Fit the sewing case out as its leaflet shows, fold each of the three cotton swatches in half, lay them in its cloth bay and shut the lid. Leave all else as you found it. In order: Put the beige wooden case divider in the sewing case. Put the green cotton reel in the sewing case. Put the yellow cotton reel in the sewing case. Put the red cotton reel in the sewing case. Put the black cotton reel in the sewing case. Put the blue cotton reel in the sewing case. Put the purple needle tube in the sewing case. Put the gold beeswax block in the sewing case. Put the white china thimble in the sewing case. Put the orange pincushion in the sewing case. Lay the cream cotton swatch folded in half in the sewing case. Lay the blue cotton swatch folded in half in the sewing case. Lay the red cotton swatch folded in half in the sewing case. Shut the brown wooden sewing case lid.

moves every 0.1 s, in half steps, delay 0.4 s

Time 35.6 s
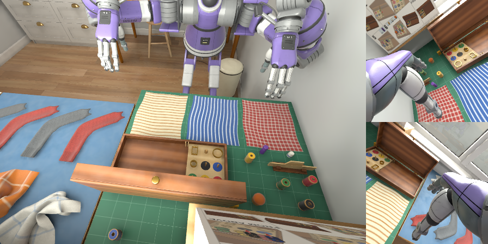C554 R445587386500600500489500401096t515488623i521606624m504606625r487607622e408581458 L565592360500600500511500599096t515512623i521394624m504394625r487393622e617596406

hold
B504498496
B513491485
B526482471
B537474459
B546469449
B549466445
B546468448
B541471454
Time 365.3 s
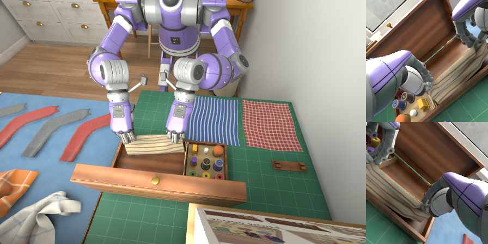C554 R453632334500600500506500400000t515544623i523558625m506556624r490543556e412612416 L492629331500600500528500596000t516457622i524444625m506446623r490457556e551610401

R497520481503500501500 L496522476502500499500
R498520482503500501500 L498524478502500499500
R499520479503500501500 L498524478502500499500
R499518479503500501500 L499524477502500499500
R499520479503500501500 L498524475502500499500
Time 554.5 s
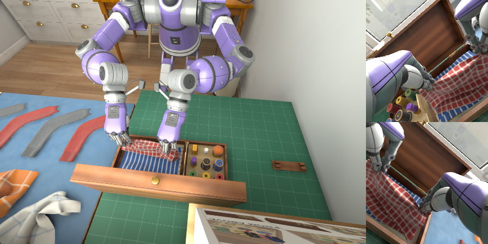C554 R450630329500599484501484401000t514540626i525548625m507552627r490543556e404604418 L485630322495599485527516595000t515458626i525449626m508446627r490457556e553600398

hold
hold
hold
hold
hold
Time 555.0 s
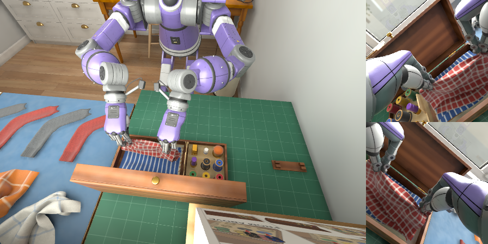C554 R450630329500599484501484401000t514540626i525548625m507552627r490543556e404604418 L485630322495599485527516595000t515458626i525449626m508446627r490457556e553600398

hold
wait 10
R498498501500502500500 L502496503
R499496503 L503494508497500499500
R500494504498498501500 L503492515497498499500e514494503
R500496504498494501500 L503494519498496501500e513494501
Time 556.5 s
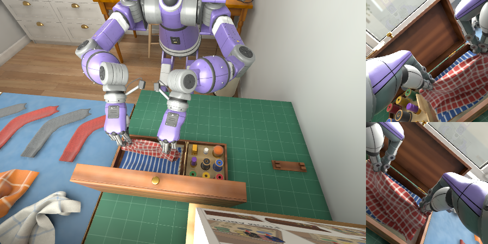C554 R450630329500599484501484401000t514540626i525548625m507552627r490543556e404604418 L485630322495599485527516595000t515458626i525449626m508446627r490457556e553600398

R499498506498494501500 L504496521498494501500
R500500507499494498500 L502502522498494501500
R500500504499494498500 L503506519500494500500
R499502503498496501500 L501506513500496500500
R500504500498498501500 L500508504500498500500
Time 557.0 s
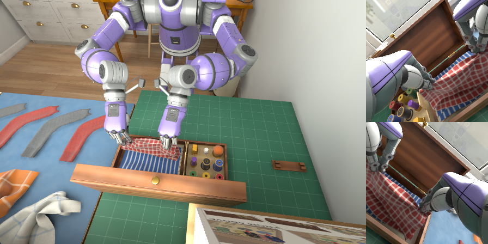C554 R450629330500599483503483401000t514540626i525548625m507551627r490543556e402604419 L486628326496598483524518595000t515458626i525449626m508446627r490457556e556600399

R501508497 L501508497
R497508492499500498500 L499510491497500499500
R498510489497502499500 L499510487497502499500
R497510488 L498510482
R499512487498502501500 L499510479498502501500
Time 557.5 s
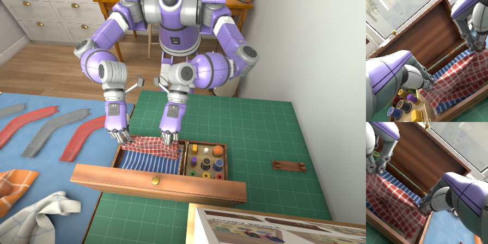C554 R450630330501598482506482402000t514540626i525548625m507552627r490543556e401605420 L486630329496598482521518596000t515458626i525449626m508446627r490457556e557601400

R497512485498504501500 L499512479498504501500
R499512487 L499512479
R498510489497502499500 L499510484498502501500
R497508492 L498508489
L500504496
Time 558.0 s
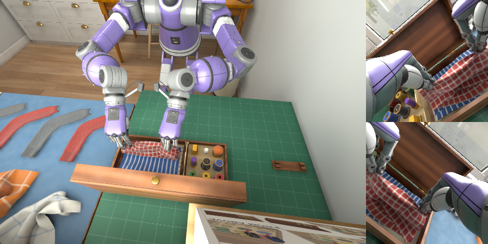C554 R449633327501598480504480402000t514540626i525548625m507551627r490543556e403606419 L486633324495598481523520595000t515458626i525449626m508446627r490457556e555603399

hold
L502500499
hold
hold
hold
hold
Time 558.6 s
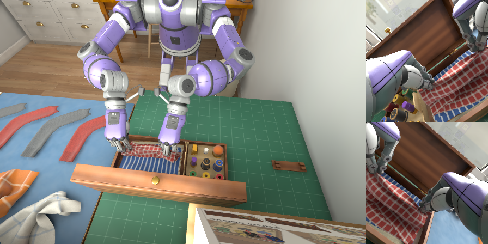C554 R449634325501598479503479402000t514540626i525548625m507551627r490543556e404607419 L485634321495598480524521595000t515458626i525449626m508446627r490457556e554603399

L500500500
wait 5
R499502498 L500500496
R500502496500502500500 L500500493497502499500
R500502496498502501500 L500500488
R500500496497504499500 L499502484498504501500
R498502494 L496502483498504501500
R499502491498504501500 L496502483498504501500
R499502491498504501500 L499500484497504499500
R500502493497504499500e501494497 L499500484
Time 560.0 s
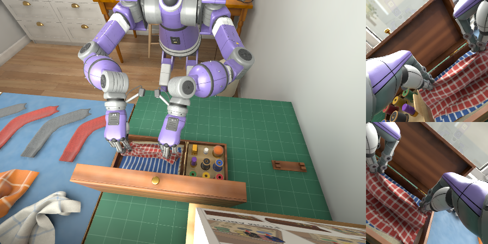C554 R449635324500598478501478402000t514540626i525548625m507551627r490543556e405607419 L485634319494598479525522594000t515458626i525449626m508446627r490457556e553603399

R498502494e501494497 L497502485498502501500
R497502495498502501500 L497502485498502501500
R500502496498502501500 L498500489498502501500
L500500493498502501500
hold
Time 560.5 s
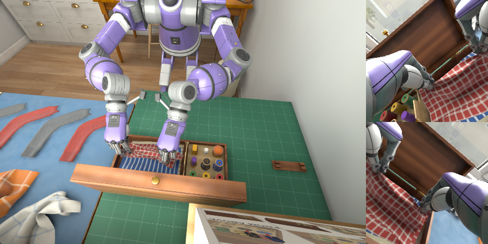C554 R449635322500597477498477403000t514540626i525548625m507551627r490543556e406607418 L484635315493597478528523593000t515458626i525449626m508446627r490457556e550603398

hold
hold
hold
hold
R499496503502500499500 L500494504502500499500
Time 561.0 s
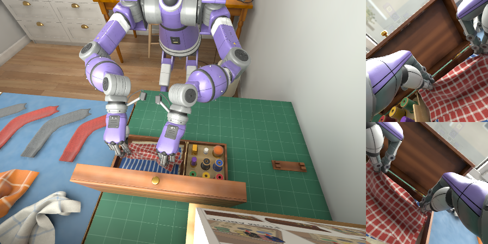C554 R449635321499597476497476403000t514540626i525548625m507551627r490543556e406607418 L484635313492597477529524592000t515458626i525449626m508446627r490457556e549603398

R500490507503500501500 L502486511503500498500
R501482513504498500500 L504478521503498498500
R503480519504496500500 L505476530504496500500e520484501
R502480522504496500500 L506476534504496500500
R502480525504494500500 L505480537504494500500
R501484523506494501500 L505486537504494500500
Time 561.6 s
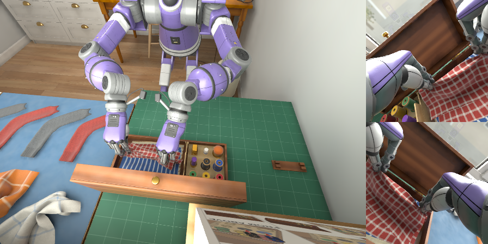C554 R449633323499597478498478403000t514540626i525548625m507551627r490543556e406606418 L484632315494597478529522593000t515458626i525449626m508446627r490457556e551602398

R502488522506494501500 L505492537505494497500
R503494519504494500500 L505498533505496497500
R501498513504496500500 L505504526504496500500
R501504509503496501500 L503508519504496500500
R502504506503496501500 L501508513
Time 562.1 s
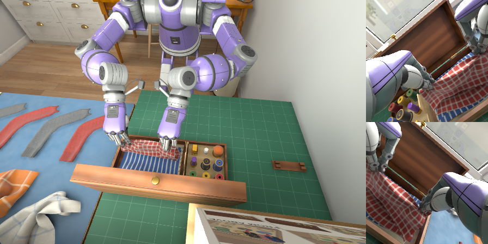C554 R450629329500598482503482402000t514540626i525548625m507551627r490543556e402604419 L486628325495598482524519595000t515458626i525449626m508446627r490457556e556600399

R498506501 L500508504
R498506494500500500500 L500508496500500500500
R501510490497502499500 L500510488
R499510487 L499510484498500501500
R497510485498502501500 L499510479498502501500
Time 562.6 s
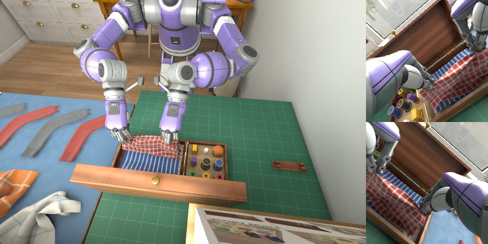C554 R450629332501599484506484401000t514540626i525548625m507552627r490543556e401605420 L486629330496599484522517596000t515458626i525449626m508446627r490457556e557601400

R497512485498502501500 L498512478497504499500
R497512485497502499500 L498512478
R497512485497502499500 L498510478498502501500
R497510485 L498508482497502502500
R498508489 L500506488
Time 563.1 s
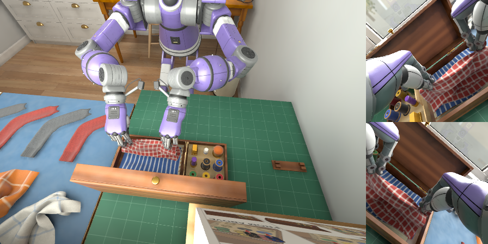C554 R450632328501598483504483402000t514540626i525548625m507551627r490543556e403606419 L486632325496598483523518596000t515458626i525449626m508446627r490457556e555602399

R500504496 L500504493
hold
hold
hold
hold
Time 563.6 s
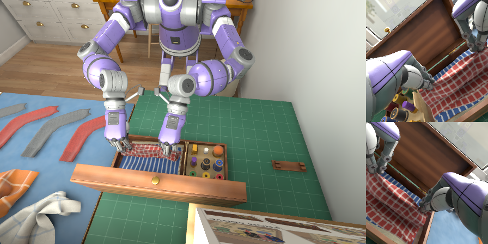C554 R449634325501598481503481402000t514540626i525548625m507551627r490543556e405606418 L485634321495598481524519595000t515458626i525449626m508446627r490457556e553603399

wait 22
R498504494 L500504496
R498508489498500501500 L500508488
R497514485 L498512482
R498516482497500499500 L498516478498500501500e488498496
R497518481 L498518475
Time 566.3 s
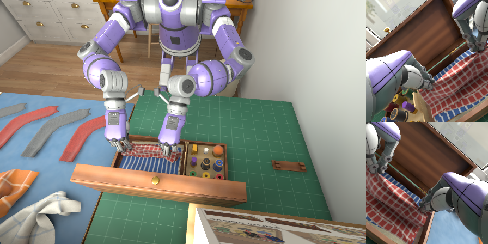C554 R449634325501598481503481402000t514540626i525548625m507551627r490543556e405606418 L485634321495598481524519595000t515458626i525449626m508446627r490457556e553603399

R496518483497500499500 L499518477497500499500
R496520483 L498520478496500500500
R496520483497500499500 L497522481
R499522484496500500500 L499522479
R497522485 L497522481496500500500
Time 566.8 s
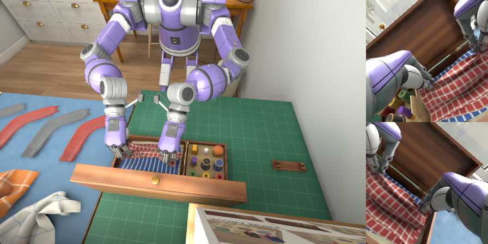C554 R449639320501598480503480402000t514540626i525548625m507551627r490543556e408608417 L485638315495598481524520595000t515458626i525449626m508446627r490457556e549603398

R497520485 L498520482
R499516487497500499500 L499518484
R499512491496500500500 L500512486498500501500
R498510494 L499510491
hold
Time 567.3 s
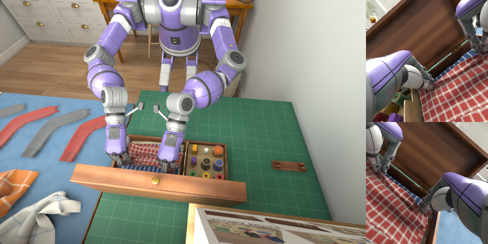C554 R448644316501597478503478403000t514540626i525548625m507551627r490543556e411610416 L484644310495597478524523594000t515458626i525449626m508446627r490457556e545606398

R499502498 L501502497498500501500
hold
hold
R499500498 L502500499
R500500496t502518494i497496498m499493496r500499502 L501500497t501483494i497507497m498508495r500500502
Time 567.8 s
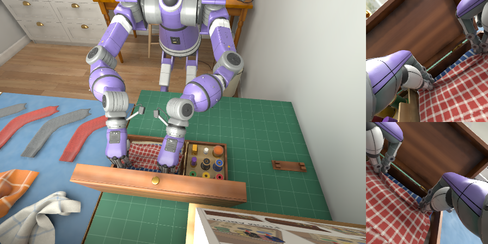C554 R448646314501597476503476403000t514540626i525548625m507551627r490543556e412611416 L484646308494597477524524594000t515458626i525449626m508446627r490457556e543607398

R500498496t501504498i500508502m499502498r500498506 L500498496t500497498i499497500m499499498r500501505
R500498496t501491499i499509500m499510499r500499507 L500496496t500510499i499495499m499492499r500503509
R500496496t501490498i500515501m499512499r500500507 Lt501511498i500487500m500491499r500502508
R501494497t501488498i499512499m500510500r500499505e501490497 L499496498t501513498i499491497m500492500
R501490497t500494499m500504500e498488497 L499490498t500506499i500491499r500500502
R499486498t500498500i500502500r500499502 L499486498t500502500i500497500m500499500
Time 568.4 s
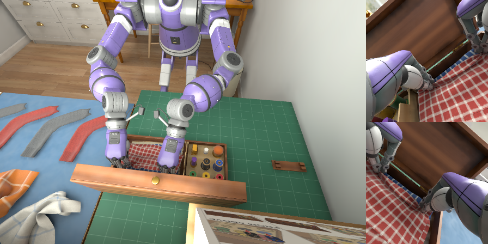C554 R448646314501597476503476403000t514540626i524551626m507553626r490542559e413610416 L484646307494597477524524594000t514459626i524448626m507445625r490458559e543606398

R499484503 L499482503
R500474504 L502474506
R502470511503500501500 L503470515503500498500
R503468519504500500500 L505468523505500497500
R504470528507500500500 L507468533506500498500
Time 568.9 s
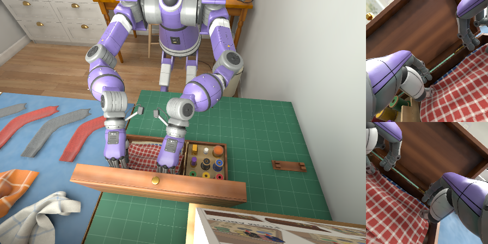C554 R448644313501597476503476403019t515530624i523564626m506564625r490540566e412608415 L484644307494597476524524594019t515470624i524437625m507436625r490460566e543605398

R503474531 L508472538504500500500
R505480530504500500500 L507480536504500500500e528488503
R502488525 L506488527504500500500
R501494513503500501500 L503494515
R500500504 L502500506
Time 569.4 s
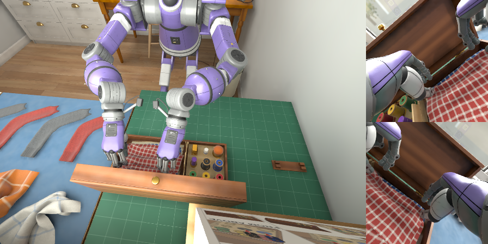C554 R448636318500598479503479402018t515530624i524563626m506564625r490540566e408606416 L485636313495598479524521595019t515470624i524437625m507436625r490460566e549603398

hold
hold
hold
Lt500504501i500494502m499504498
Lt499517503i498480503m499515486
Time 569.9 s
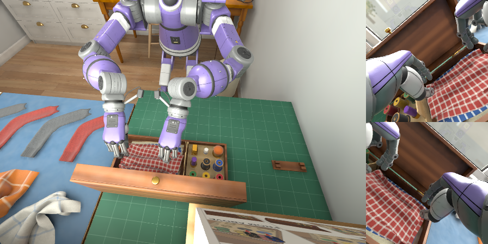C554 R449634322500598481503481402018t515530624i524563626m506564625r490540566e407605417 L486634318495598481524519595019t515470624i524437625m507436625r490460566e552601398

Lt500530502i495467501m499520468
Lt500535498i495467497m500513460
Lt500527496i494477495m500503467
Lm501500482
Lt500506498m501501492
Li499499500
Lt500495501i499506501
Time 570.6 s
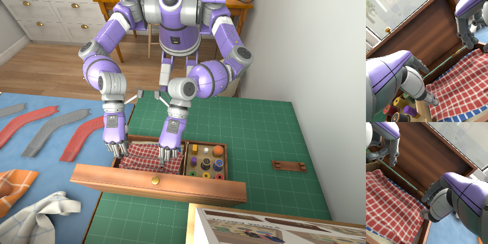C554 R449634322500598481503481402018t515530624i524563626m506564625r490540566e407605417 L486634318495598481524519595058t515502626i519401626m505456587r490460566e552601398

R496496505 L501494502498504497500t500489502i499514502m500500499
R490490511499498498500 L500484504494512494500t500484501i499517501
R484486520497496499500 L499472506491518489500t500486500i500514500
R480482525496496500500 L500464507487524487500t500490500i500512500
R477482527496496500500 L500462507486526485500t500489500i500513500
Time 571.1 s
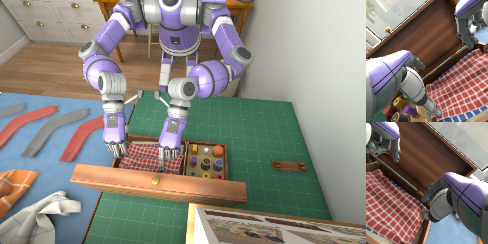C554 R449634322500598481503481402018t515530624i524563626m506564625r490540566e406605417 L486634318495598481524519595067t515510623i515398625m507457575r490460566e552601398

R478482529497494499500 L502462506486526485500t500486500i500513500
R478484529497494499500 L499464506486526485500i500507500
R476486530497494499500 L499464503486528485500t500491500i500505500
R477490531497496499500 L499468503486528485500t501500500i500504500
R476490532496496498500e460496531 L500466500486528485500t500502500i500501500
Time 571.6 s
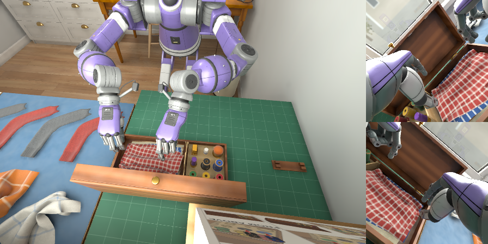C554 R444630328501597478506478403018t515530624i524563626m506564625r490540566e398606422 L486626319501596471544525586035t515489625i515421625m506456574r490460566e556598399

R476492532494494499500 L500468500487526487500t500498500i500501500
R474492533496494500500 L500468500487526484500t500494499i500505499m500500499
R476494532497494499500 L497468499486526485500t500499500i500501500m499500500
R476494532497494499500 L498470497486528485500t500498500i500502500e508476502
R476494532497494499500 L500470496486528485500t500500501i500498500m500500501
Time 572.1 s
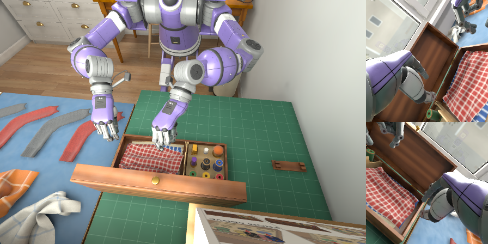C554 R438626336503597474510474404018t515530624i524563626m506564625r490540566e388606430 L486616319505591458567528569024t515482624i515428625m506456574r490460566e559593399

R477494531497496499500 L500470496487526487500t500499500
R476494532496496498500 L498470494486526485500
R476496532496494498500 L497472492486526485500
R474496533497494499500 L497472492486528485500
R478496533497494499500 L497472492486526485500
